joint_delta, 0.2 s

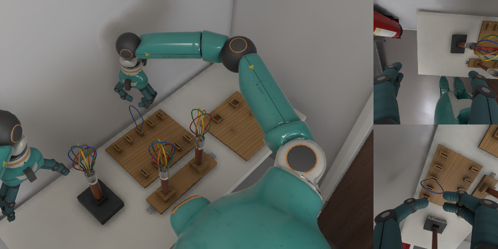R joints 105 51 -90 69 -74 83 12, 583 -202 189, 0 1 -100, -90 -43 -1, 24, tips 0 -21 130, 12 20 131, -12 20 131. L joints 113 71 -71 102 -67 102 -31, 430 209 352, 2 1 -100, 0 -100 -1, 126, tips 0 75 145, 12 -74 147, -12 -74 147. Torso joints 472. Base. Camera -105 275 1155, 42 -43 -80, -72 -70 0

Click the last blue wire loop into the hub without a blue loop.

R497489497487494497501501t500500500i500501500m500500500 L499500500500500500500500 B500500500
